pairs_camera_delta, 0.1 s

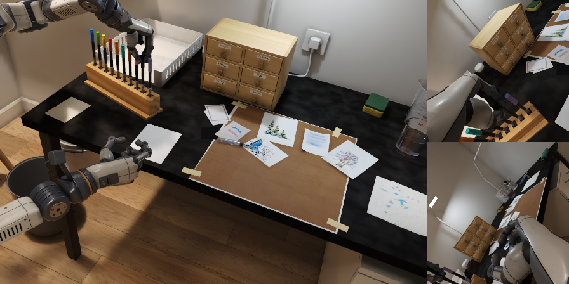R -187 -6 886, 14 -66 74, 98 17 -4, 11, tips 18 29 107, 17 65 108, 6 44 74, -10 40 66, -22 39 59. L -200 -234 1078, -4 74 67, -73 43 -52, 0, tips 16 -39 124, 24 -55 126, 6 -49 125, -11 -43 56, -22 -41 51. Camera 712, 11 -76 -64

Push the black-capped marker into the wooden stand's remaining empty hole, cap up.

R: position x=+0 y=+0 z=+0 grip=+1 thumb thumb_x=+0 thumb_y=+0 thumb_z=+0 index index_x=+0 index_y=+0 index_z=+0 middle middle_x=+0 middle_y=+0 middle_z=+0 ring ring_x=+0 ring_y=+0 ring_z=+0 little little_x=+0 little_y=+0 little_z=-1 | L: position x=-1 y=+1 z=+1 rotation rx=+0.0 ry=-0.2 rz=+0.2 thumb thumb_x=+0 thumb_y=-1 thumb_z=+0 index index_x=+0 index_y=+2 index_z=-1 middle middle_x=+0 middle_y=+1 middle_z=-1 ring ring_x=+0 ring_y=+0 ring_z=+0 little little_x=+1 little_y=+1 little_z=+1
